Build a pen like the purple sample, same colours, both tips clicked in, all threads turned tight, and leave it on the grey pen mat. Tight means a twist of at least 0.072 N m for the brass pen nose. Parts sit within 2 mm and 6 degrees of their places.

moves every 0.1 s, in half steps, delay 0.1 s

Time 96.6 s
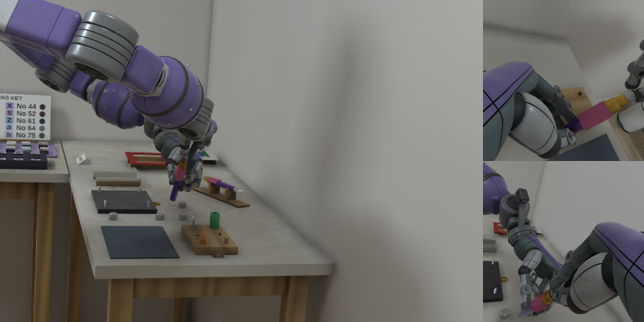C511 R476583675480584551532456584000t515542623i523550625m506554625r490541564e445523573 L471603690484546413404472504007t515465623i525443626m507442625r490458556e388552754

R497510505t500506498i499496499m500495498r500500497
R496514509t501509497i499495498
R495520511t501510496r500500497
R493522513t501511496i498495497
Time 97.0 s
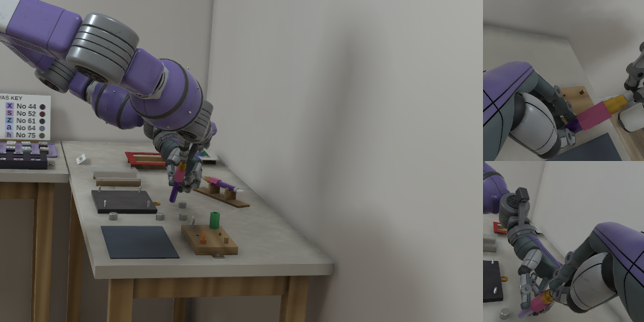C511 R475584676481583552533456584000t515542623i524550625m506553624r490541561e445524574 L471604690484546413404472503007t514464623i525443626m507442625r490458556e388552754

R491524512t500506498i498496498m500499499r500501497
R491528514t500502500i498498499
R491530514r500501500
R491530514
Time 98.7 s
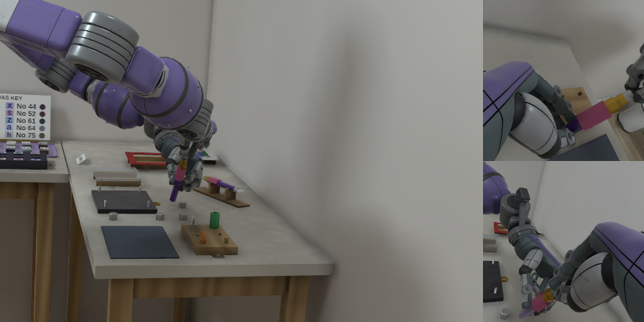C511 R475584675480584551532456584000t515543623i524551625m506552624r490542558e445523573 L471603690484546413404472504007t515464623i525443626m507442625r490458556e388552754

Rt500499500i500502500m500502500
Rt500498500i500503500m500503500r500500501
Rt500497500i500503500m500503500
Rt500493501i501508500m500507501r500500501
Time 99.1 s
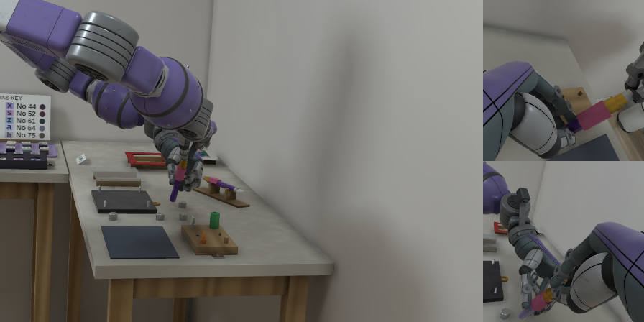C511 R475584675480584551532456584000t515542623i524554625m506554624r490542560e445523573 L471603690484546413404472504007t515464623i525443626m507442625r490458556e388552754

Rt500489501i501513500m501513501r500499503
R500500500t500490501i500514499m501514501r500499504
Rt500493501i499508500m501508501r500499504
Ri499501501m500501501r500499503
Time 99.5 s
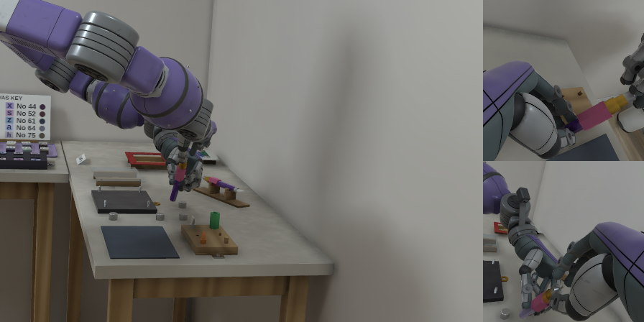C511 R475584676480584551532456584021t515531624i525567625m506567624r490541563e445523573 L471603690484546413404472504007t515464623i525443626m507442625r490458556e388552754

Rt500498501i499498501m500498501
R500498498t500499500r500500501
R503492495i500498500
R504486491
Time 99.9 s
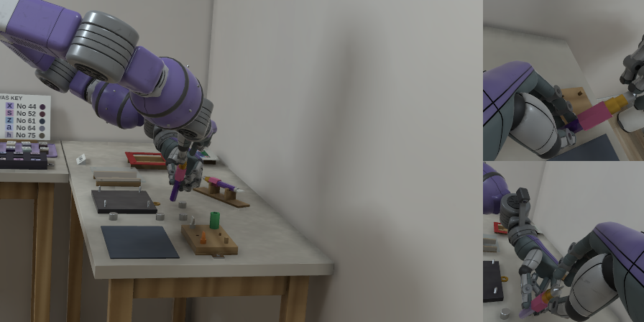C511 R475583675480584551532456584022t515529625i524566626m506566626r490540566e445523573 L471603690484546413404472504007t515464623i525443626m507442625r490458556e388552754

R508482490498506500500
R513486489494512501500 L500498502501502496500
R517496498489520502500 L495494505504508480500
R520510504485526501500 L489490512511518461500
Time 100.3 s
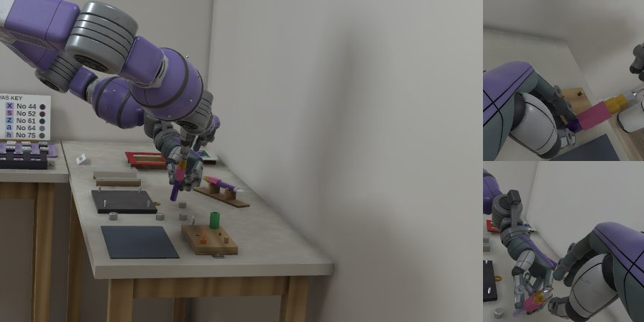C511 R478580673483585550538459583022t515529624i524565626m506566626r490540566e445519571 L471603690484547413403475505007t515464623i525443626m507442625r490458556e388552754

R520518511484530500500 L483486519517528442500
R520524513482532500500 L479480522522534431500
R517528514481534502500 L477480521525538428500
R515530514481534502500 L477480521526542430500e477510503
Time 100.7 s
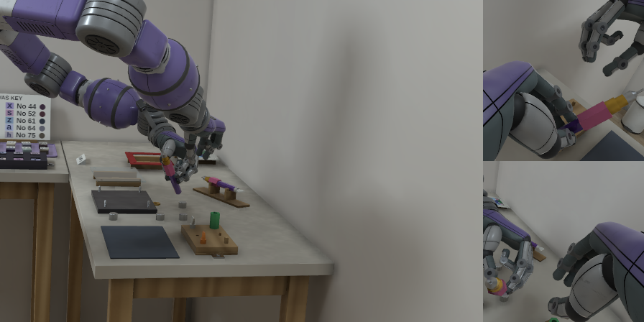C511 R482585675493591542556469577022t515529624i524565626m506566626r490540566e448512576 L468600694491564423404516525007t515464623i525443626m507442625r490458556e381556755

R510532512482534500500 L476480523528546432500e487502503
R505536513482536500500 L478480524529548433500e491500504
R501538513482534500500e511492560 L477482521531548437500e497496505
R497542512481534502500e509512553 L477484521534550438500
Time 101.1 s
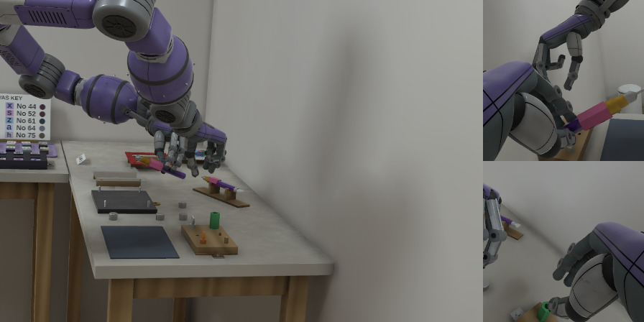C511 R485592677501595530575479563022t515529624i524565626m506566626r490540566e451506588 L464596700504580440436548559007t515464623i525443626m507442625r490458556e377557756

R495540511482534500500e505526548 L476480523536554440500
R493544511482534500500e504540546 L476482523537554445500
R492546510481534502500e502548546 L476484523541554448500
R489544512481534502500e498550547 L477482521544554449500
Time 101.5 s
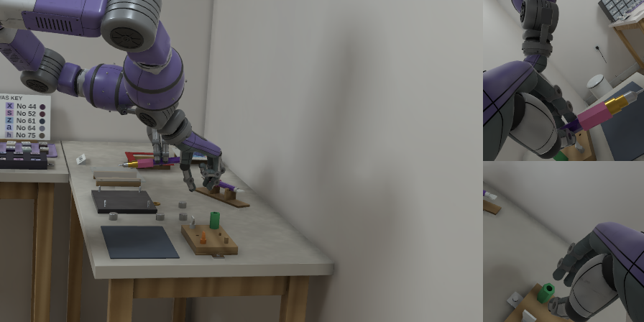C511 R484602679506598516589487545022t515529624i524565626m506566626r490540566e453511599 L459593705521588458486545588007t515464623i525443626m507442625r490458556e377554758

R490538510484530500500e496542546 L477482521546554451500
R490532508488524499500e493538539 L477484521545554455500
R492526506490518500500e494536527 L480490518541544464500
R495518505492514500500e494528519 L487490513530532474500
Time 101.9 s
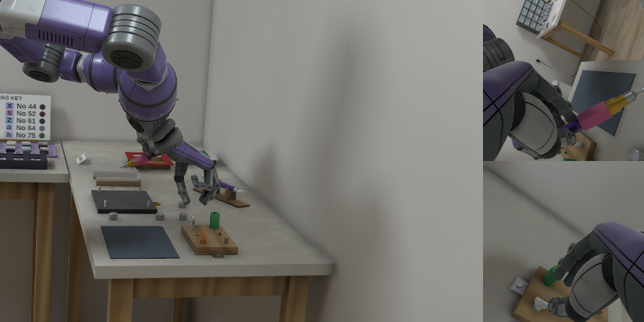C511 R481610681507600504596492527022t515529624i524565626m506566626r490540566e452520608 L455589711540588476534510594007t515464623i525443626m507442625r490458556e377548763

R497512503 L492496506517518487500
hold
L498500498500500500500
hold
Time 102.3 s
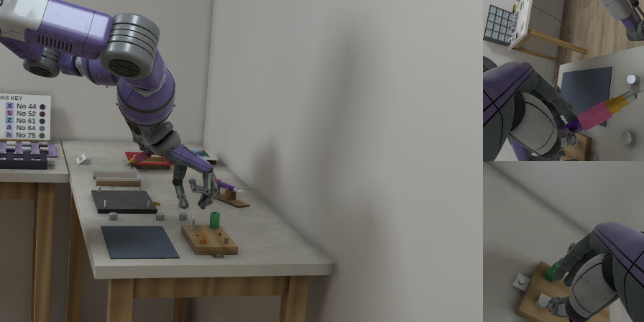C511 R481612681507600501597493522022t515529624i524565626m506566626r490540566e451524611 L454589712546587481544497590007t515464623i525443626m507442625r490458556e377545764

L500500500
R500502500t500502500i500498500m500497500
R500520500t500504499i499497499m500497499e495526497
R500540500t500502500i500498500m500498500e489548493
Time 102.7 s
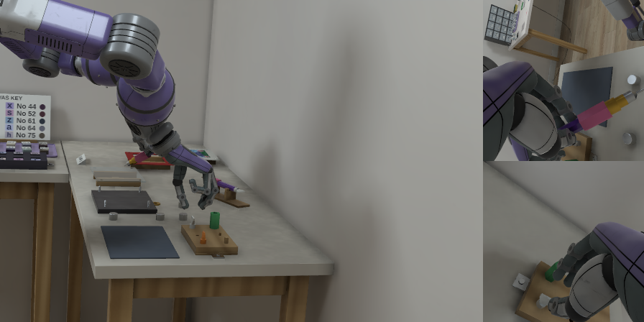C511 R481612681507600501597493523020t515529624i524564626m506565626r490540566e451524611 L454589712546587480544497590007t515464623i525443626m507442625r490458556e376545764

R500548498e485558493
R500544498502502498500e485552495
R500528498e489532495 L500498500
hold
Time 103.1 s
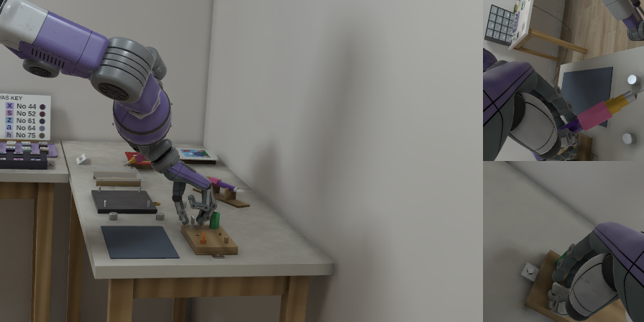C511 R481621681507600502597493522017t515531624i524563626m506563626r490540566e448535610 L454589712546587480544497590007t515464623i525443626m507442625r490458556e376545764

hold
hold
Rt500502500i500496500m500497500
Rt500505500i500494500m500494500
Ri500493500
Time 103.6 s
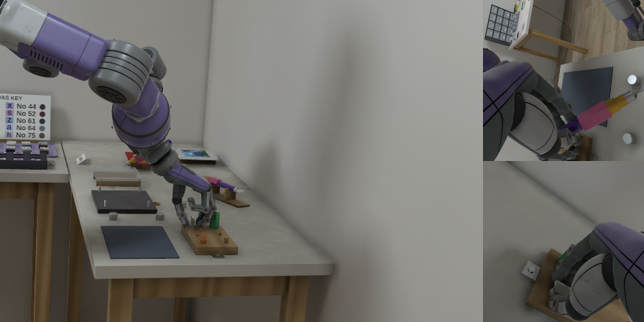C511 R481622681507600502597492522015t515532624i524561626m506562626r490540566e448536610 L454589712546587480544497590007t515464623i525443626m507442625r490458556e376545764

Rt500505500i500493500m500494500
Rt500505500i500493500m500494500
Rt500500499i499498499m500494500
R500502500t500503499i499496498m500498499
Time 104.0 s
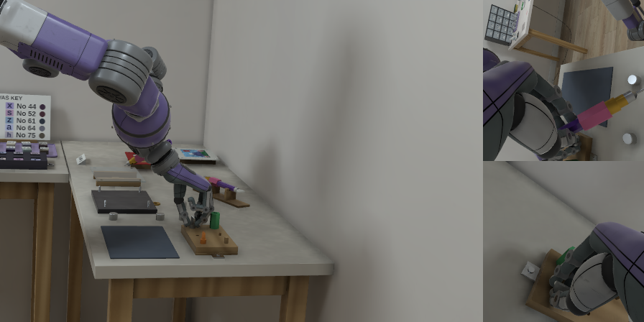C511 R481622681508600502597492522005t515535625i525555627m507556626r490540566e448536610 L454589712546587480544497590007t515464623i525443626m507442625r490458556e376545764

Rt501509497i498495498m500498498r500500499
Rt501514496i499494498m499498497r500500497
Rt501511497i499495498m500498498
Ri499494498m500497498r500500497
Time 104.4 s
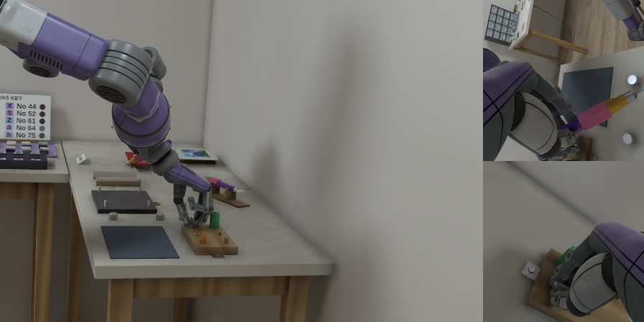C511 R481622681507600502597492522003t515536624i524554626m506555625r490540564e448536610 L454589712546587480544497590007t515464623i525443626m507442625r490458556e376545764

Rt502510497m500496499r500500497
R500498500t502511497i498493498
R500482500t502512496i498493497m499495498r500500497
R502462502502498502500t502509497i498494498m499497498r500501497
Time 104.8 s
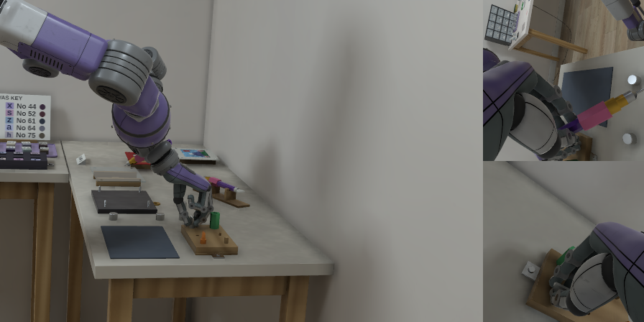C511 R481621681507600502597493522001t515538624i524553626m506554625r490540561e448536610 L454589712546587480544497590007t515464623i525443626m507442625r490458556e376545764

R503442505506496508500i498494498m500496498
R500434508513492515500m500497499r500501498
R499424512521486525500r500501498e514446456
R498414516527482533500e513440450
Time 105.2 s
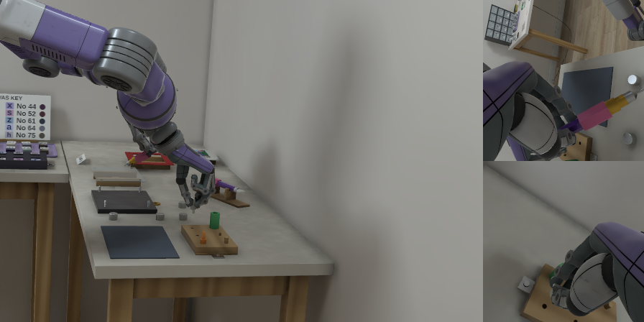C511 R481609682499600509597499526001t515537624i524553626m506554625r490541558e450530605 L454589712546587480544497590007t515464623i525443626m507442625r490458556e376545764

R498410520532480538500t502510497m500496498r500501499e507444452
R499412524537478543500t502511497i498493498
R497418530539478544500m500495498
R492430535539478544500i498492497
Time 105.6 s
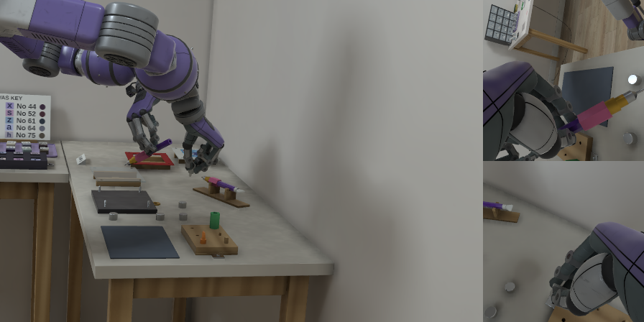C511 R479590688469590530589517542001t515538624i524553626m506554625r490543556e452519595 L454588712546587480544497590007t515464623i525443626m507442625r490458556e376545764

R486444544539478544500t502511496
R478460552539476544500
R472482553533480536500
R473496545525486526500
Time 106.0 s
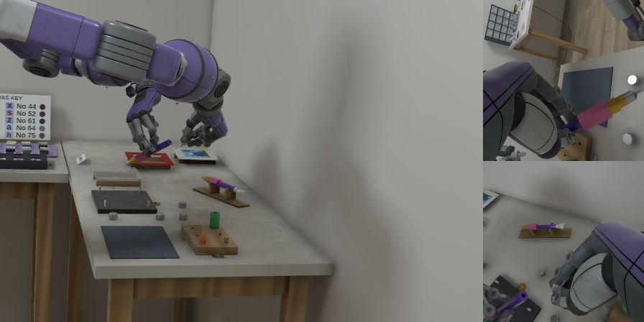C511 R475578698438565544573528562001t514537624i524552626m507554625r490543556e451526596 L454589712546587480544497590007t515464623i525443626m507442625r490458556e376545764

R482502527513492513500t502510497i499494498m499496498
R492502508505496505500t502508498i499496498m499497498
Rt502509498i499495498m499496498
Rt502510497i498494498
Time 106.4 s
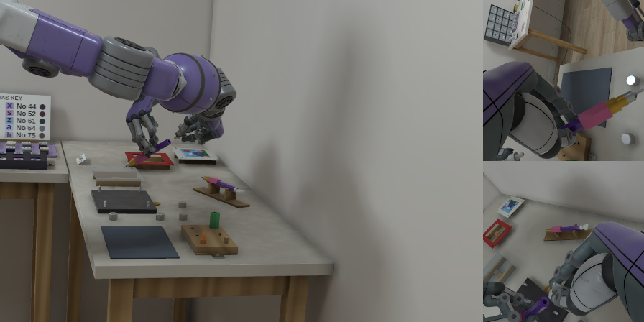C511 R472577703430555546568529568000t515538624i524553626m506554625r490543556e449533601 L453589713546587480544497590007t516465623i525443626m507442625r490458556e376545764

R495504503i498493497m500495497
R492508506500498502500t502510497i498492497
R488512508501498506500
R484514509501496506500
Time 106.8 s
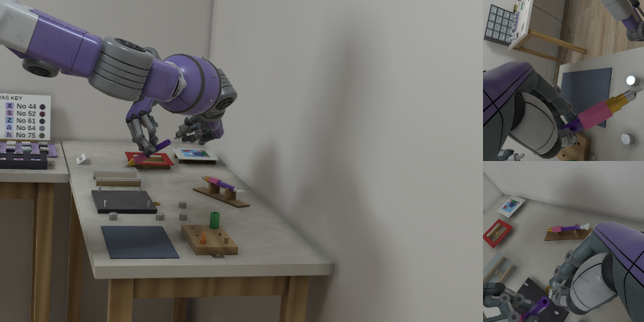C511 R472578703430554546567529568000t515539624i525553626m506554625r490543556e449534602 L453589713545587481544497590007t516465623i525443626m507443625r490458556e376545764

R481516510499496504500
R477518511
R475520511
R475520511
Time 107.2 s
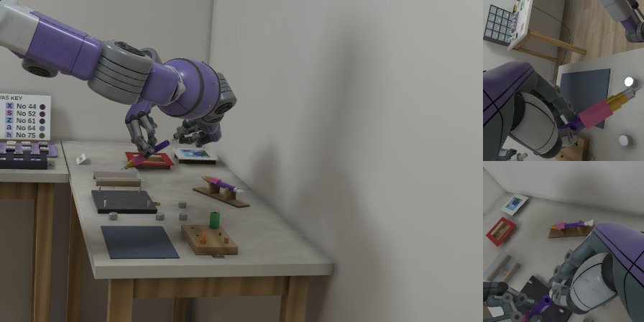C511 R470579704428552545565530569000t515539624i525553626m506554625r490543556e448535604 L453590713545587481544497590007t517465623i526442626m507443625r490458556e376545764

R475520511
R475520511
R473520510
R473518510
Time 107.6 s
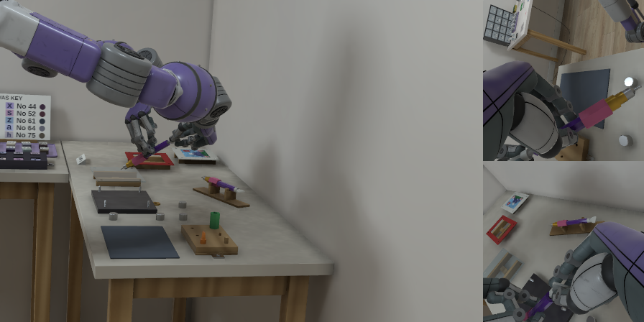C511 R468581706428552546565530569000t515540624i525553626m506554625r490543556e448537604 L453590713545587481544497590007t518464623i526442626m507443625r490458556e376545764

R473520510
R475518509
hold
hold
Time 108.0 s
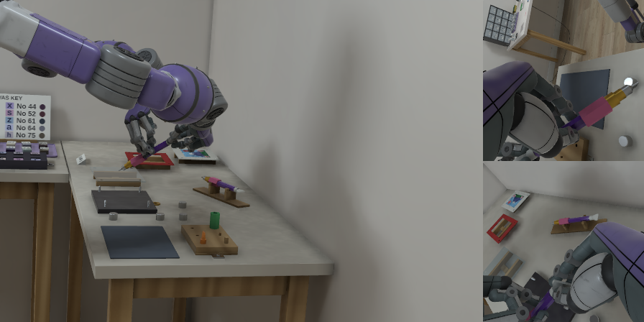C511 R466582707428552546565530569000t515542623i526555626m506554625r490543556e447537604 L453590713545587481544497590007t519464623i526441626m507443625r490458556e376545764

R485512503
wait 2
R494504499
R501498494
R508494492
